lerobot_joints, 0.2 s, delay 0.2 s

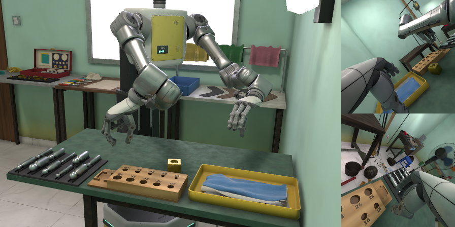R joints 44 9 48 72 -60 -115 74, 512 -566 914, -10 15 -98, -64 -76 -5, 29, tips 15 28 134, 25 73 135, 6 73 135, -11 43 71. L joints 53 1 -34 65 69 -46 -39, 716 -213 928, 13 -48 -87, -24 84 -49, 93, tips 10 4 133, 25 -106 136, 6 -106 136, -11 -107 132. Torso joints 768. Base. Camera 1356 -1152 1303, -69 66 -28, 69 73 2
{"right_j1.pos": 44.1, "right_j2.pos": 8.9, "right_j3.pos": 47.7, "right_j4.pos": 71.9, "right_j5.pos": -60.4, "right_j6.pos": -115.3, "right_j7.pos": 73.8, "right_grip.pos": 28, "right_thumb_x.pos": 14.9, "right_thumb_y.pos": 28.2, "right_thumb_z.pos": 134.0, "right_index_x.pos": 25.3, "right_index_y.pos": 73.2, "right_index_z.pos": 135.2, "right_middle_x.pos": 6.5, "right_middle_y.pos": 73.0, "right_middle_z.pos": 135.0, "right_ring_x.pos": -10.7, "right_ring_y.pos": 43.4, "right_ring_z.pos": 71.3, "left_j1.pos": 52.8, "left_j2.pos": 1.1, "left_j3.pos": -34.0, "left_j4.pos": 65.0, "left_j5.pos": 69.1, "left_j6.pos": -45.7, "left_j7.pos": -38.6, "left_grip.pos": 90, "left_thumb_x.pos": 9.7, "left_thumb_y.pos": 3.8, "left_thumb_z.pos": 133.5, "left_index_x.pos": 25.4, "left_index_y.pos": -106.0, "left_index_z.pos": 135.8, "left_middle_x.pos": 6.3, "left_middle_y.pos": -105.8, "left_middle_z.pos": 135.6, "left_ring_x.pos": -11.5, "left_ring_y.pos": -106.6, "left_ring_z.pos": 131.7, "t1.pos": 768.3, "forward.pos": 0.0, "left.pos": 0.0, "turn_left.pos": 0.0}

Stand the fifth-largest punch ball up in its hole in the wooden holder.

{"right_j1.pos": 47.5, "right_j2.pos": 15.9, "right_j3.pos": 62.3, "right_j4.pos": 62.0, "right_j5.pos": -68.6, "right_j6.pos": -113.5, "right_j7.pos": 74.9, "right_grip.pos": 28, "right_thumb_x.pos": 14.9, "right_thumb_y.pos": 27.7, "right_thumb_z.pos": 134.2, "right_index_x.pos": 25.3, "right_index_y.pos": 73.4, "right_index_z.pos": 135.2, "right_middle_x.pos": 6.5, "right_middle_y.pos": 72.9, "right_middle_z.pos": 135.1, "right_ring_x.pos": -11.6, "right_ring_y.pos": 43.4, "right_ring_z.pos": 71.1, "left_j1.pos": 52.8, "left_j2.pos": 1.1, "left_j3.pos": -34.0, "left_j4.pos": 65.1, "left_j5.pos": 69.1, "left_j6.pos": -45.8, "left_j7.pos": -38.6, "left_grip.pos": 91, "left_thumb_x.pos": 9.6, "left_thumb_y.pos": 4.0, "left_thumb_z.pos": 133.4, "left_index_x.pos": 25.3, "left_index_y.pos": -106.0, "left_index_z.pos": 135.8, "left_middle_x.pos": 6.3, "left_middle_y.pos": -105.9, "left_middle_z.pos": 135.6, "left_ring_x.pos": -11.4, "left_ring_y.pos": -106.8, "left_ring_z.pos": 131.7, "t1.pos": 767.5, "forward.pos": 0.0, "left.pos": -0.1, "turn_left.pos": 0.0}
